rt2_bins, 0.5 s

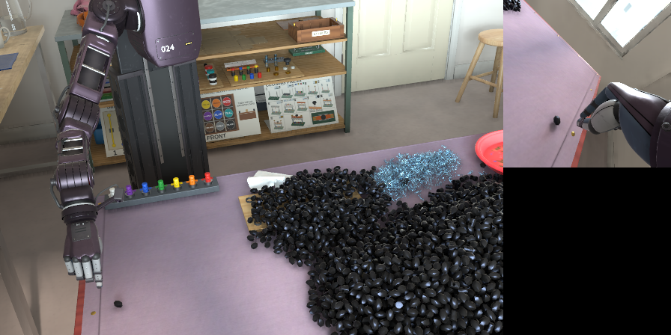R 644 -436 69, 16 -5 -99, 94 -29 17, 0, tips 13 31 105, 14 44 106, 5 37 62, -8 34 55, -17 33 50. Base. Camera 1481 -555 733, -76 42 -49, 52 85 -7

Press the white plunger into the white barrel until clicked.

0 128 128 121 128 128 128 255 128 128 128 128 128 128 128 128 128 128 128 128 128 128 128 128 128 128
